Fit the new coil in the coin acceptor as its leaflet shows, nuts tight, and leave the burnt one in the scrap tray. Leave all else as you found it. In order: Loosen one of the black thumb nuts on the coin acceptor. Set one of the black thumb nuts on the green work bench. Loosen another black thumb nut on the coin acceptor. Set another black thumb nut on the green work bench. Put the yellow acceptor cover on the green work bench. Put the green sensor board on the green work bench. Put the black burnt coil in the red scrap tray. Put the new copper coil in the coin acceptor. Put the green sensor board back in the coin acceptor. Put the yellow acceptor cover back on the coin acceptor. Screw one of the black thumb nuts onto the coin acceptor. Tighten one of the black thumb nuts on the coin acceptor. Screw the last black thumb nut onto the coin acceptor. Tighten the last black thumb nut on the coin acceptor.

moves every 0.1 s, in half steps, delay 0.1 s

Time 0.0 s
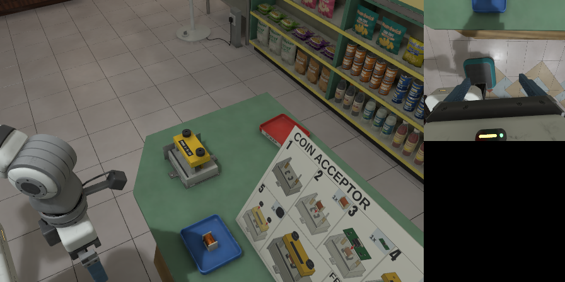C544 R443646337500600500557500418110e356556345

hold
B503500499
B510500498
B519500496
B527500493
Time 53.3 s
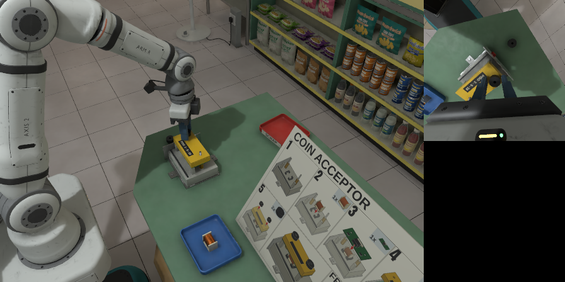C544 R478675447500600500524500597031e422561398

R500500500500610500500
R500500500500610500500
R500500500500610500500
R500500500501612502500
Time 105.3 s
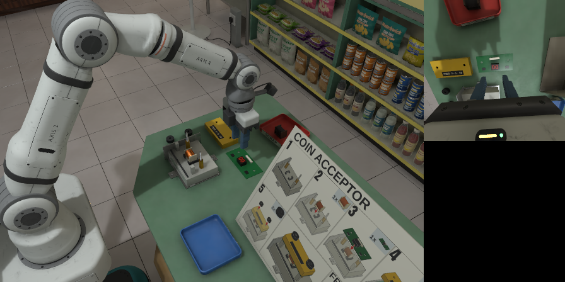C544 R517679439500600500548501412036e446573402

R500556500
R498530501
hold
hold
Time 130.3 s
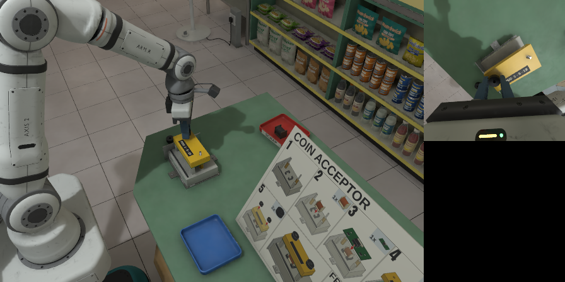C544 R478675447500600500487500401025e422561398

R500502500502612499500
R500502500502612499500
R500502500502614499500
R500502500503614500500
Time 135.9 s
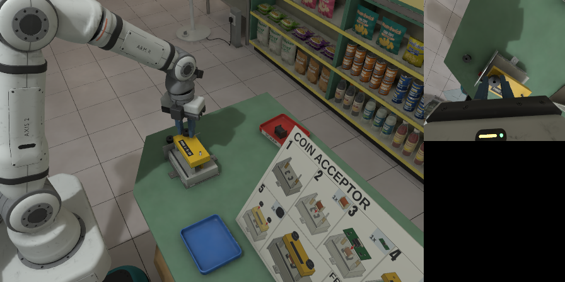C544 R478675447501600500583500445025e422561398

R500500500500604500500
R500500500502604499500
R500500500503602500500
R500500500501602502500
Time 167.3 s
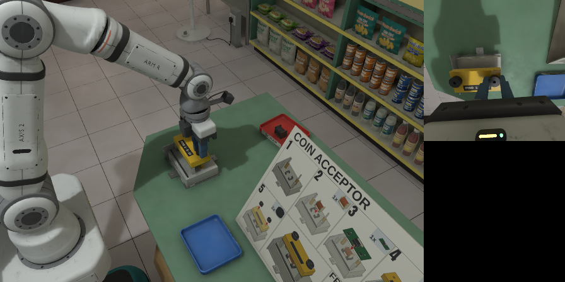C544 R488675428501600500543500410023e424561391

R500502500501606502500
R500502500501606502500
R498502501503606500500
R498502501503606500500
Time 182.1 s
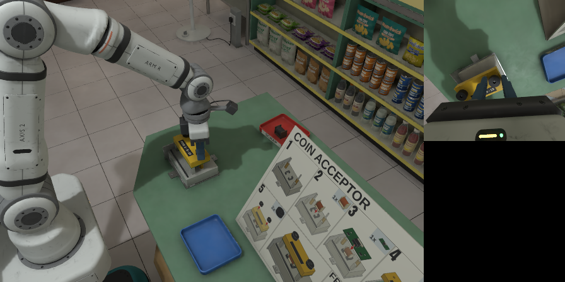C544 R489676428501600500522500402031e424561391

R500500500500390500500
R500500500499390498500
R499500498499388498500
R500500500498388501500
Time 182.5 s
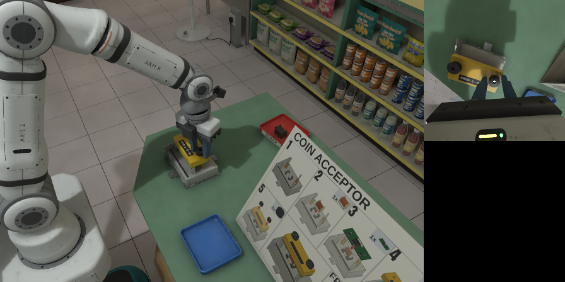C544 R489676428501600501587500451031e424561391

R500500500498390501500
R500500500499390498500
R499498498499390498500
R500498500500390500500
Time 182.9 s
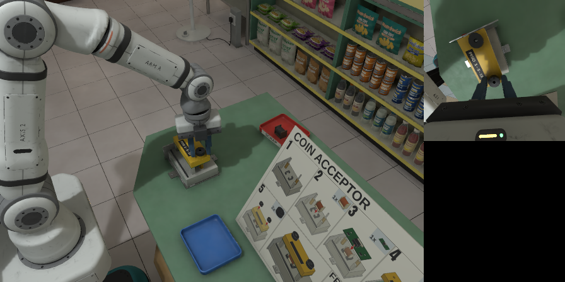C544 R488676428500600500595500532031e424561391

R501500502500390500500
R500500500500390500500
R499500498500390500500
R500500500500390500500
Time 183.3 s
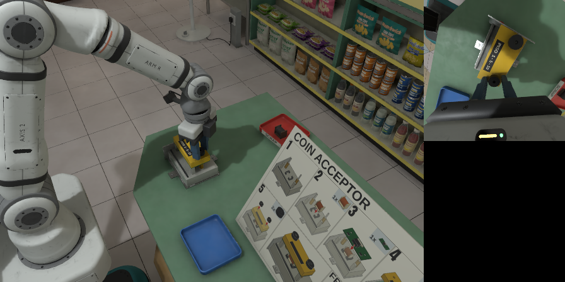C544 R488676428500600500531500595031e424561391

R500500500499396498500
R500500500499436498500
R500500500500478500500
R500500500
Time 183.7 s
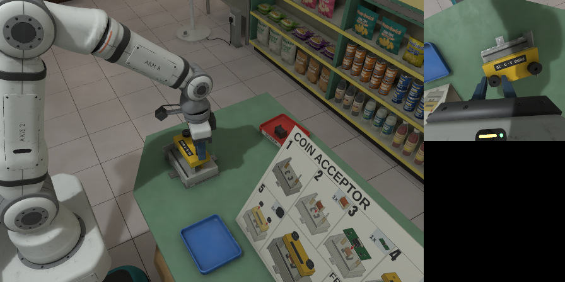C544 R488676428501600500473500596031e424561391

hold
R500498500500508500487
R500498500500546500500
R500500500500588500500
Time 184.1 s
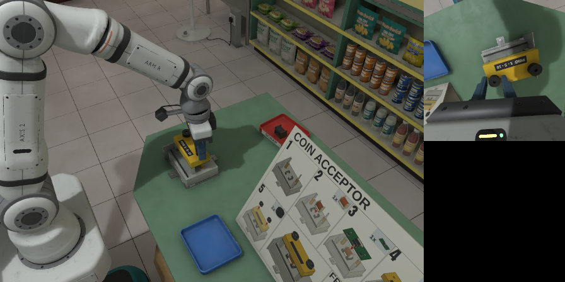C544 R489676428500600500478500598031e424561391

R500500500500606500500
R500500500501610502500
R498500501503610500500
R498500501502610499493
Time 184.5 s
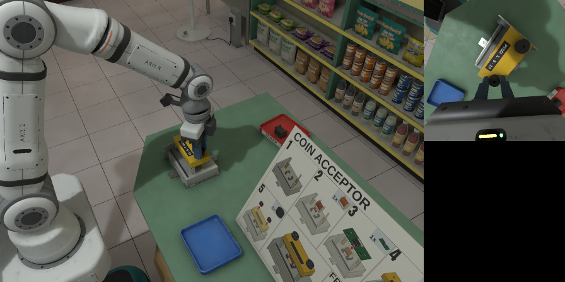C544 R489676428500600500545500589024e424561391

R498500501500612500504
R498500501500612500500
R500500500500610500500
R500500500501610502500
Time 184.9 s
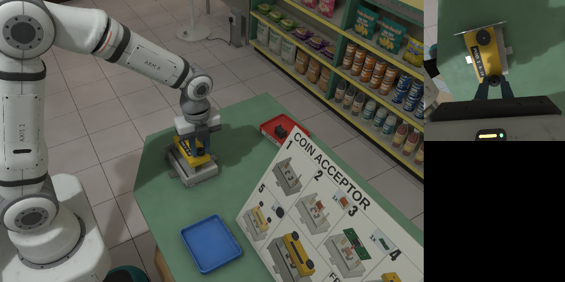C544 R488676428501600500596499527024e424561391

R500500500503610500500
R500500500502610499500
R501500502500610500500
R501500502501610502500
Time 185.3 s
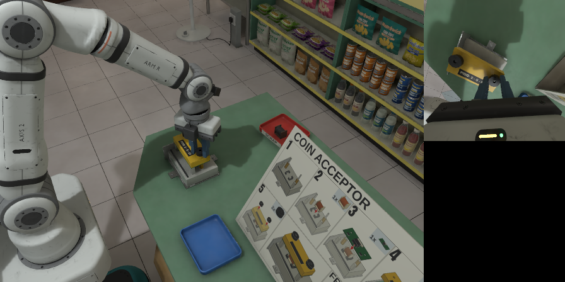C544 R488676428501600500585500447024e424561391

R501500502501612502500
R501500502500612500500
R500500500502610499500
R500500500502610499500
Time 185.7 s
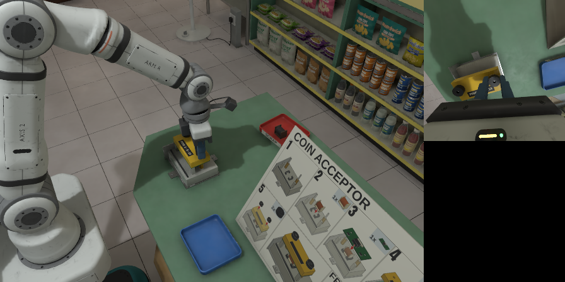C544 R488676428500600500517500401024e424561391

R500500500502610499500
R500500500503610500500
R500500500503610500500
R502500499502610499500
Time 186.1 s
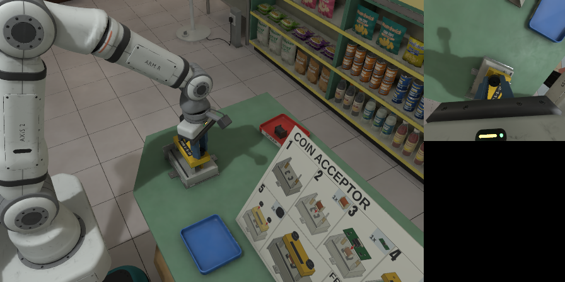C544 R488676428500600500439500421024e424561391

R502500499500610500500
R500500500500612500500
R500500500500612500500
R500500500502610499500
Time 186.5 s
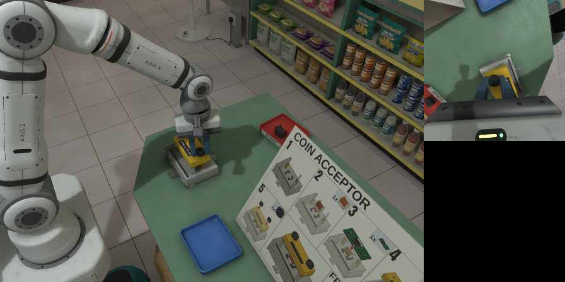C544 R488676428500600500400500492024e424561391

R500500500502610499500
R500500500500596500510
R500500500500518500507
R500500500500434500500
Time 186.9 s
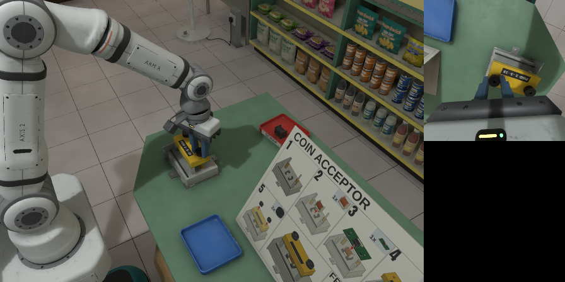C544 R488676428500600500425500566026e424561391

R499500498500396500500
R500500500500390500500
R500500500500390500500
R500500500500390500500
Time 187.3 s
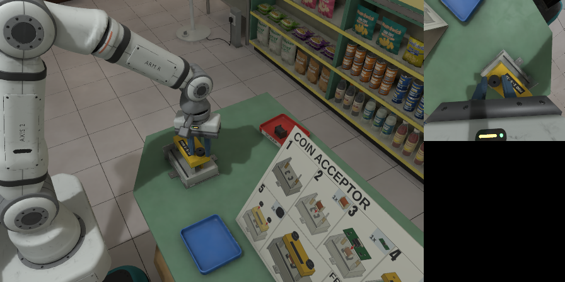C544 R488676428500600500400500508031e424561391

R500500500500390500500
R500500500499390498500
R500498500499388498500
R500498500500388500500
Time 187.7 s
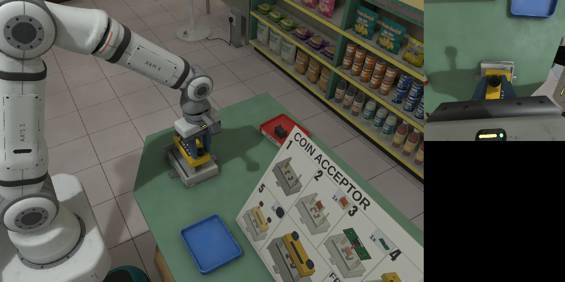C544 R488676428501600500427501432031e424561391

R500500500500390500500
R500500500497390500500
R500500500497390500500
R500500500500390500500
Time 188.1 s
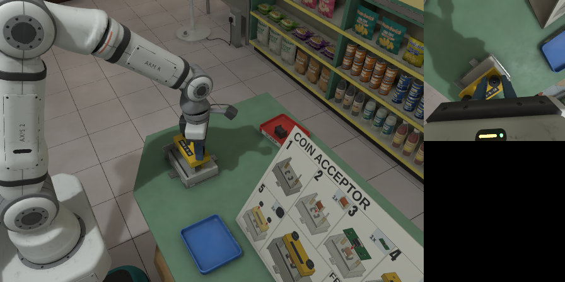C544 R488676428501600500512500401031e424561391

R499500498500390500500
R499498498500390500500
R500500500500390500500
R500500500499390498500
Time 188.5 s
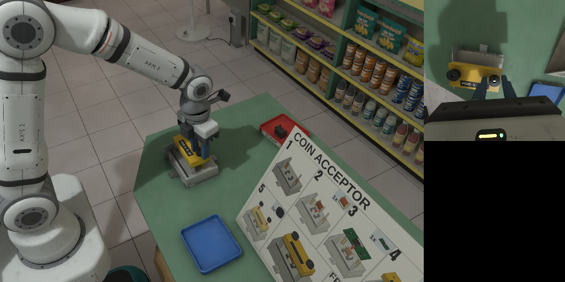C544 R488676428500600501575500434031e424561391

R500500500499390498500
R500498500499390498500
R500500500500390500500
R500500500498388501500
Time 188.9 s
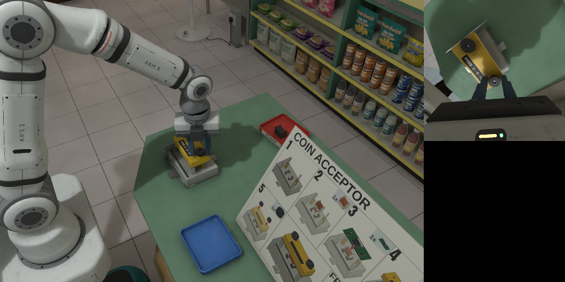C544 R488676428501600501599499511031e424561391

R500500500499388498500
R500500500499390498500
R500498500500390500500
R500500500500398500500
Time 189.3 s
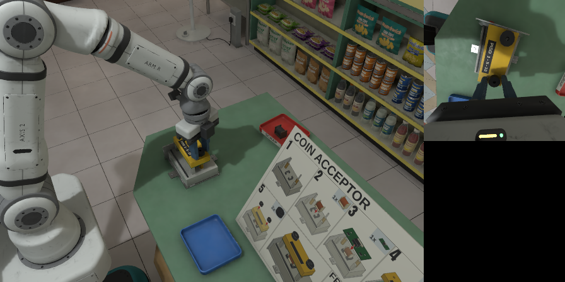C544 R488676428501600500558499581031e424561391

R500500500500436500500
hold
R500500500500496500500
hold
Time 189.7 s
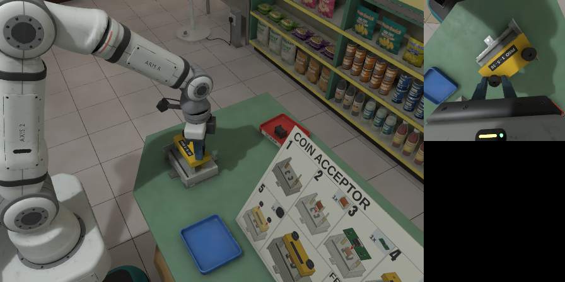C544 R488676428500600500513499599031e424561391

hold
R500498500500542500482
R500498500500584500500
R500500500500600500500
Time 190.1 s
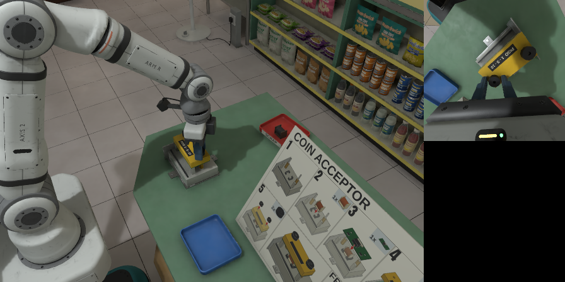C544 R488676428500600500524500597031e424561391

R500500500500600500500
R500500500500600500500
R500500500500600500500
R500500500502600499500
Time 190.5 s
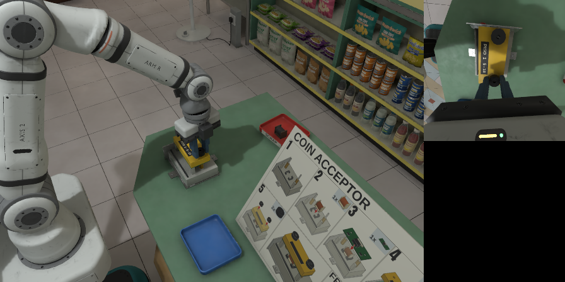C544 R488676428500600500584500554023e424561391

R500500500502600499500
R500500500503600500500
R500500500502600499500
R500500500502600499500
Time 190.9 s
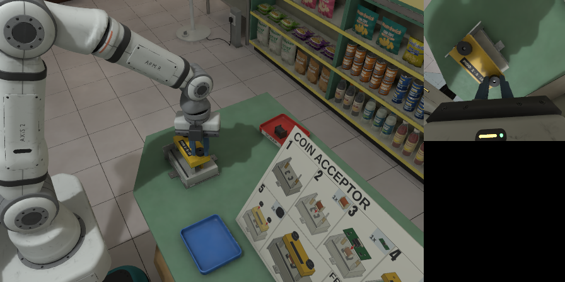C544 R488676428500600500598500482023e424561391

R500500500502600499500
R500500500502600499500
R500500500502600499500
R500500500502600499500
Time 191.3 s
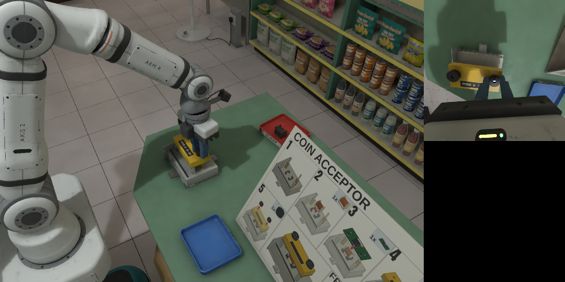C544 R488676428500600500551500414023e424561391

R500500500502600499500
R500500500502600499500
R500500500502600499500
R500500500502600499500
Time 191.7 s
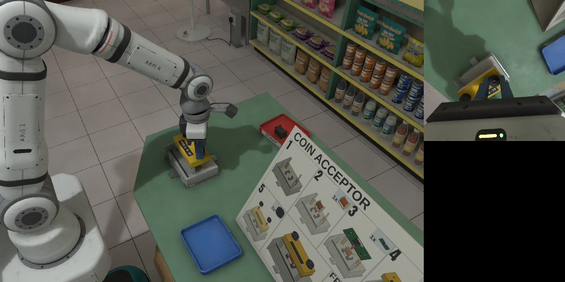C544 R488676428500600500478500402023e424561391

R500500500502594499500
R500500500502568499500
R500500500502542499500
R500500500502530499500
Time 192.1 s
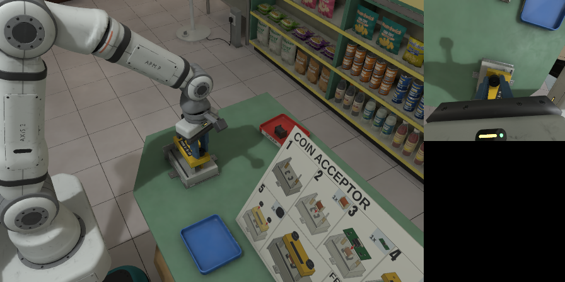C544 R488676428500600500430500429023e424561391

R500500500502528499500
R500500500502528499500
R500500500502528499500
R500500500502528499500
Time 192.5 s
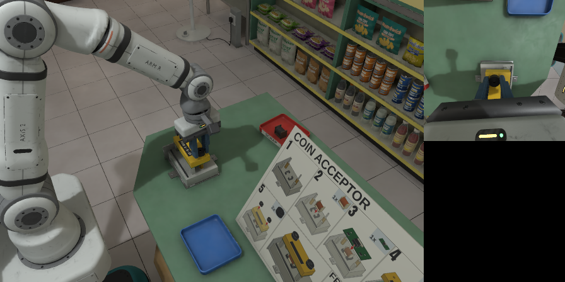C544 R488676428500600500415500448023e424561391

R500500500502526499500
R500500500502520499500
R500500500502514499500
R500500500502512499500
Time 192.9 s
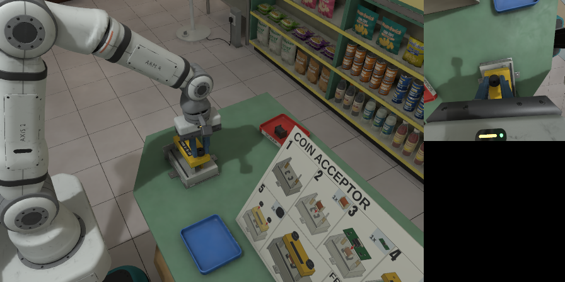C544 R488676428500600500408500462023e424561391

R500500500502510499500
R500500500500498500500
hold
hold
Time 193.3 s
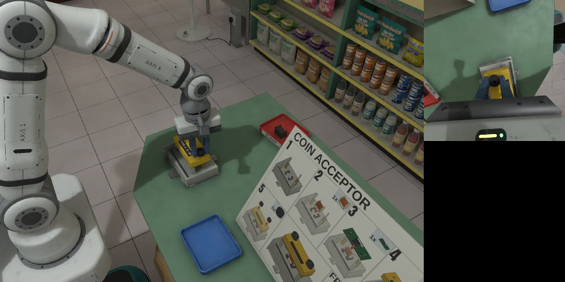C544 R488676428500600500406500466023e424561391

hold
hold
R500500500500498500513
hold
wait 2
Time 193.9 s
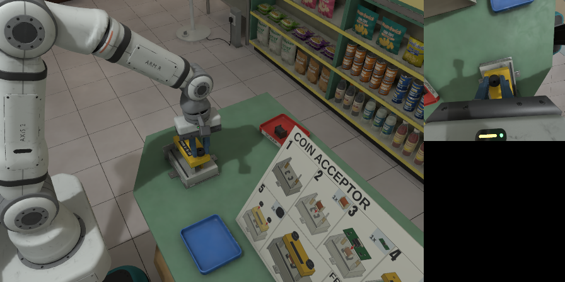C544 R488676428500600500406500465027e424561391

hold
hold
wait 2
R500472500
R498442497500500500534
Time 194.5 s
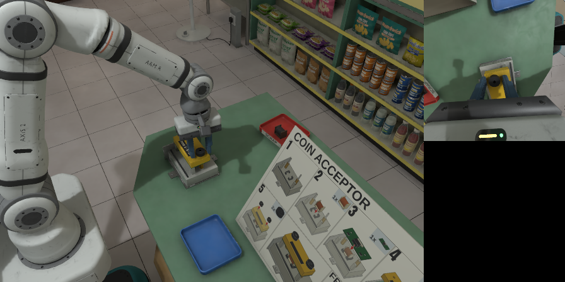C544 R488676428500600500407500464036e424561391

R487420493
R477408487
R465406481
R456412476
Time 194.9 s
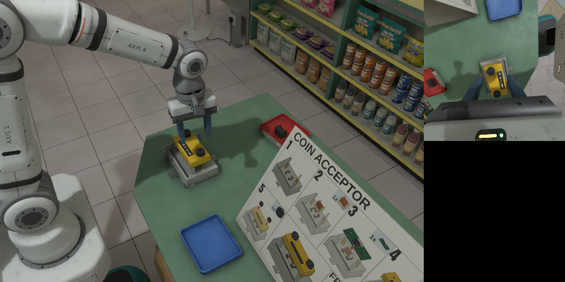C544 R485657426500600500407500464061e415558386

R461430479
R472450484
R487474493
hold
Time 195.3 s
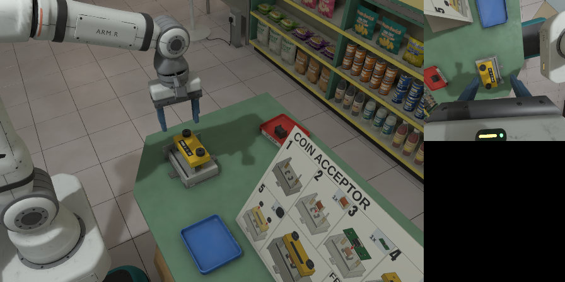C544 R478644422500600500407500464070e402556379

hold
hold
hold
hold
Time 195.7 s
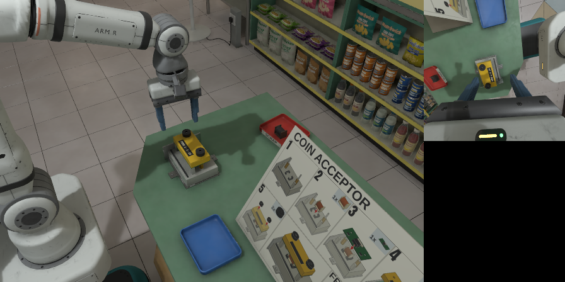C544 R478644422500600500407500464070e401555378

hold
hold
hold
hold
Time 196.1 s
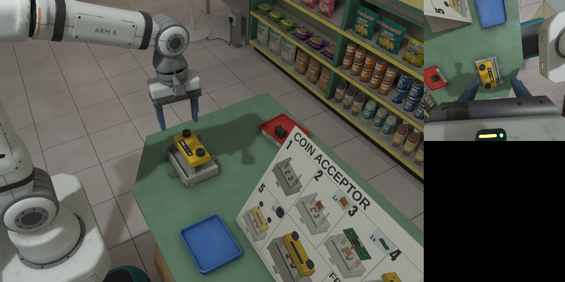C544 R478644422500600500407500464070e401555378

hold
hold
hold
hold
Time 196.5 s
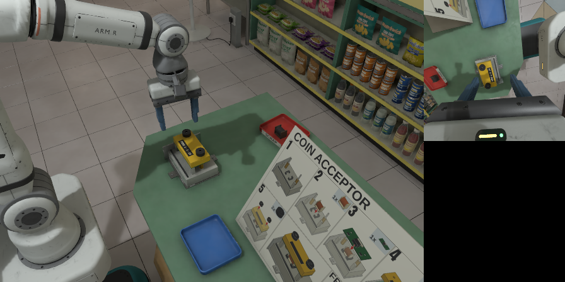C544 R478644422500600500407500464070e401555378

done
